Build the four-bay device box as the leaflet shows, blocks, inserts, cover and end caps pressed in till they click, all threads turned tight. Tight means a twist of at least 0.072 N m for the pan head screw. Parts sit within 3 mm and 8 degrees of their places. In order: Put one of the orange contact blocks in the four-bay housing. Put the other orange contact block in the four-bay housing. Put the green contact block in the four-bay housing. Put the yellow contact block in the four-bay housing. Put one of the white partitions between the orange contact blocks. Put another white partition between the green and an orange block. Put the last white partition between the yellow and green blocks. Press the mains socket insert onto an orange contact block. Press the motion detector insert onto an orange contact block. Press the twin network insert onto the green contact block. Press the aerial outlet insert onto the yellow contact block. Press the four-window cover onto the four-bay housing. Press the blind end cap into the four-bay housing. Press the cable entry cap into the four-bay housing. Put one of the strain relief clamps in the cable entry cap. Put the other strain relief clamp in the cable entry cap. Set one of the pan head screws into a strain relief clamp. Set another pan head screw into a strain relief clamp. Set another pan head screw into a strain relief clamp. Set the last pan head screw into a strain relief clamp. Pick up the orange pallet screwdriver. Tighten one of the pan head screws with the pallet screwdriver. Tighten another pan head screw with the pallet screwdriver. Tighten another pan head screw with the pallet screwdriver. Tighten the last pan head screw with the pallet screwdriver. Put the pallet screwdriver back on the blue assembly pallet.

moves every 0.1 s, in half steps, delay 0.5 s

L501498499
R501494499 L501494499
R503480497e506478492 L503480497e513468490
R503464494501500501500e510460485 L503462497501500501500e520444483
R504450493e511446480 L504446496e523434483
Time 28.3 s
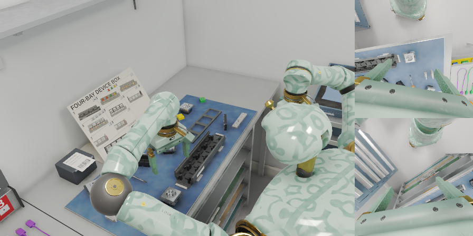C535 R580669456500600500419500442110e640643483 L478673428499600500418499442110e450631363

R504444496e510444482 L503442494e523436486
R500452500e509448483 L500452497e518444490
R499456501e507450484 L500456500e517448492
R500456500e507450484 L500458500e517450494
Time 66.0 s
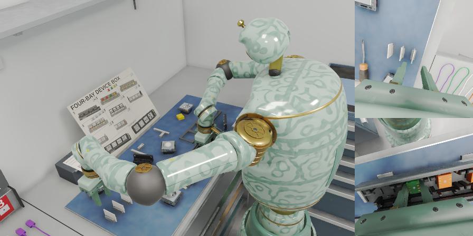C535 R511726501499600501447500415028e541660566 L419703422500600500447500415038e468634371

R500496500500500500509
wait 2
R503498500
R503488500
R500474500
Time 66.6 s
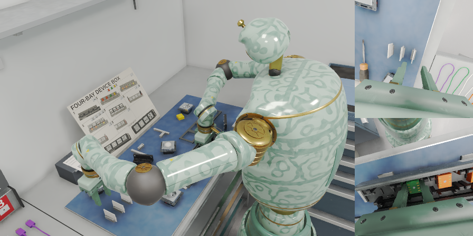C535 R511726501500600501447501415039e540659565 L419703422500600500447500415038e468633371

R500454500
R499438504
R493440521500504500500
R484456547500512500500
R473472580500520500500e542484546
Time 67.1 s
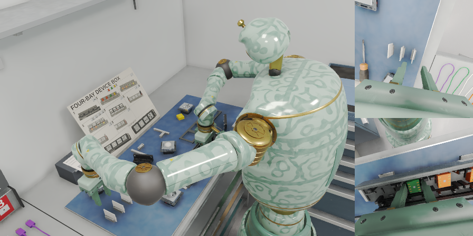C535 R511724501500600501447501415037e540659566 L419703422500600500447500415038e468633371

R461482609500524500500e553490551
R457492621499528499500
R457498624500530500500
R457500624500528500500
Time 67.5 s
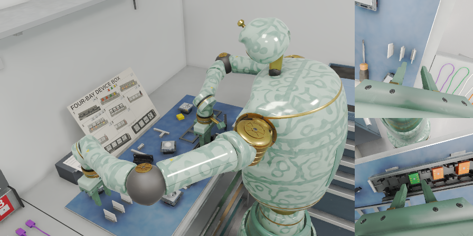C535 R511714503499600501446501416037e540651568 L419703422500600500447500415038e468633371

R457500621501528501500
R457504624501528501500
R458508623503528500500
R460512619501528499500
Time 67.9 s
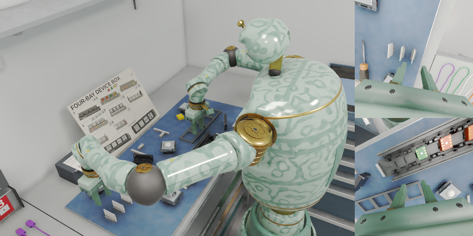C535 R503709523500600500433500426037e550648577 L419703422500600500447500415038e468634371

R461514611501526499500
R468514587501520501500
R480510556501514501500
R490506527
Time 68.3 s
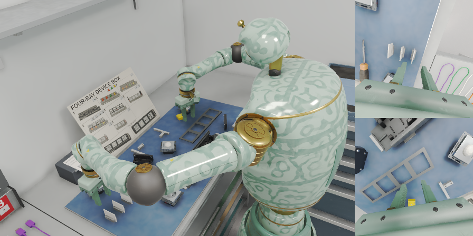C535 R494709549500600500419499441037e558647582 L419703422500600500447500415038e468634371

R497502508503502500500
R500500500
hold
hold
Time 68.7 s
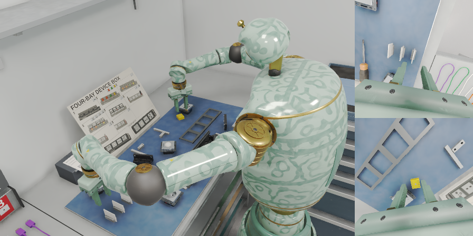C535 R486712571500600499410500457037e557647582 L419703422500600500447500415038e468634371

hold
R499518499
R497538497
R499548499
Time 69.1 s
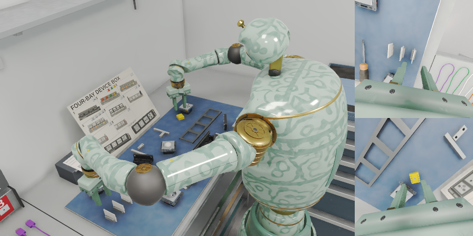C535 R485713575500600500408500460037e556648581 L419703422500600500447500415038e468634371

R500546500
R501536499
R501522499
R501510499
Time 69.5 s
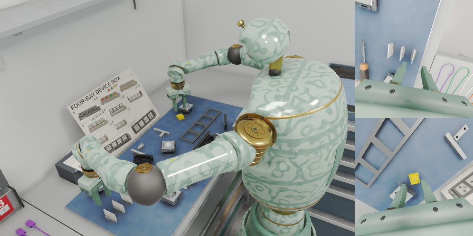C535 R484715575500600500408500460037e556649581 L419703422500600500447500415038e468634371

hold
hold
hold
R500498500500500500462
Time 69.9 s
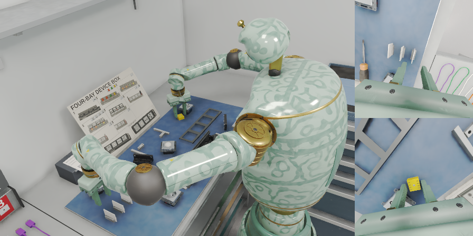C535 R484724575500600500408500460037e554654579 L419703422500600500447500415038e468634371

hold
hold
hold
R501492501
R501478501
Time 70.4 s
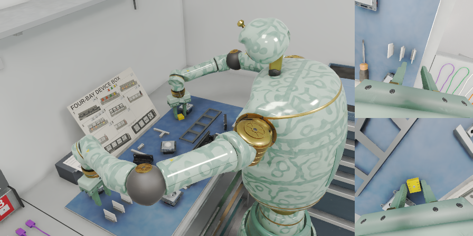C535 R484725575500600500408500460037e554654579 L419703422500600500447500415038e468634371

R500458500
R501436499e507472507
R506428489500496500500
R517438475500492500500
R531456452500486500500
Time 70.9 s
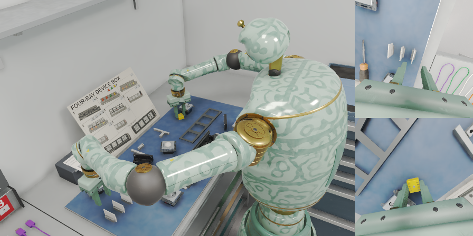C535 R484724575500600500408500460028e554654579 L419703422500600500447500415038e468634371

R547472425499478501500
R559484408499474499500
R563492401499472499500
R562498400499470499500
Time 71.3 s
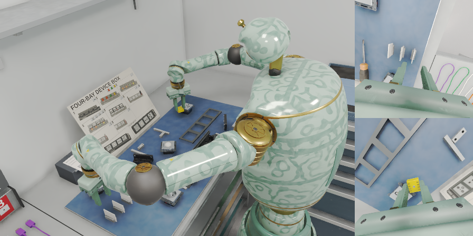C535 R485711573500600500409500458028e556649581 L419703422500600500447500415038e468633371

R562500400499470499500
R563502401499472499500
R563504401497472500500
R563506401497470500500e480518489
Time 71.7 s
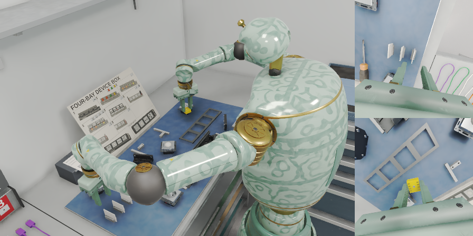C535 R495706558500600501417500445028e561645584 L419703422500600500447500415038e468633371

R562510403499472499500
R553510417499476499500
R537508441499482499500
R521506465499490499500
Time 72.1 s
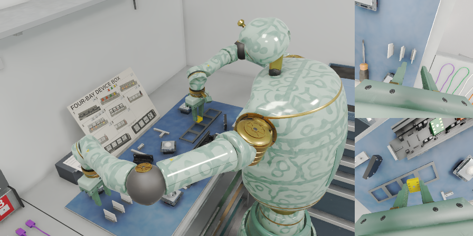C535 R508706538499600501430500429028e562644585 L419703422500600500447500415038e468633371

R510502485
hold
hold
hold
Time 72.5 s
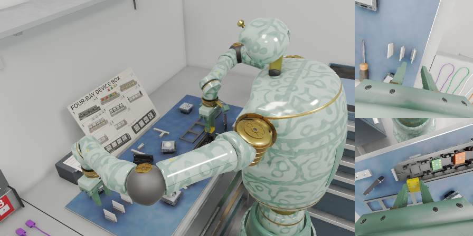C535 R519708520499600501445500417028e557647582 L419703422500600500447500415038e468634371

R503522497
R504546496501500501500
R503558497
R501554499
R503542500
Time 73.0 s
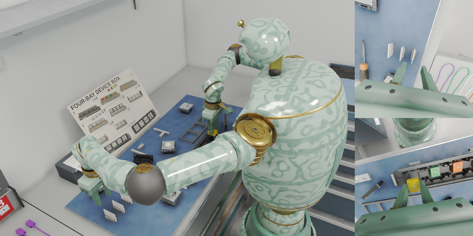C535 R521709517500600500447500415028e555648580 L419703422500600500447500415038e468634371

R501526501
R500518500
R500516500
R501514499
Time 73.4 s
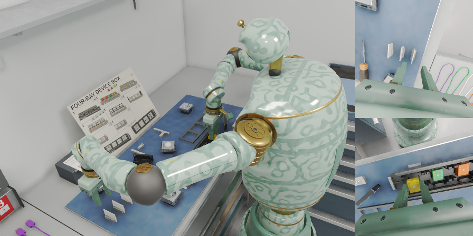C535 R521715516500600501447501415028e554653580 L419703422500600500447500415038e468634371

R503516500
R503522500500498500500
R503528500
R503526500
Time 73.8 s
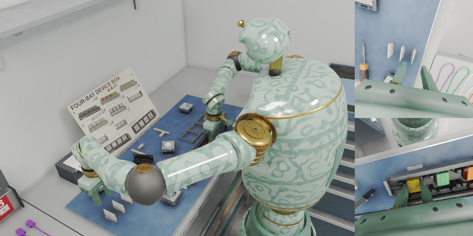C535 R521724517499600501447500415028e555657579 L419703422500600500447500415038e468634371

R503522500
R503514500
R503506500
R503498500
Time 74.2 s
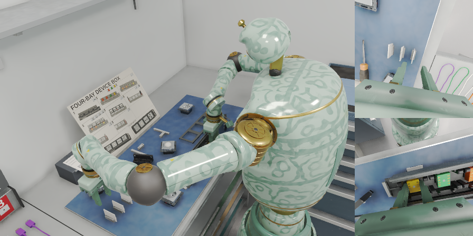C535 R521725516499600501447500415029e555657579 L419703422500600500447500415038e468633371

R503492500
R503490500
hold
hold
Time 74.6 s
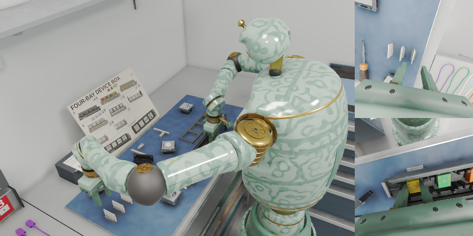C535 R521725516499600501447500415028e555657579 L419703422500600500447500415038e468634371

hold
R500494500499500501515 L501536499500500500480
L501566499
R500484500 L503554500
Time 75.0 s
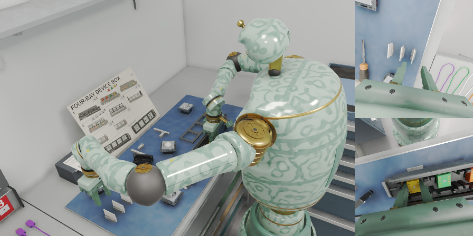C535 R521725516500600501448501415028e554657579 L419703422500600500447500415038e468634371

R500470500e504490504 L503518500
R500452500e503480506
R500444503499502501500e504472507
R494434520500512500500e513460516
R486428542500524500500e528458523
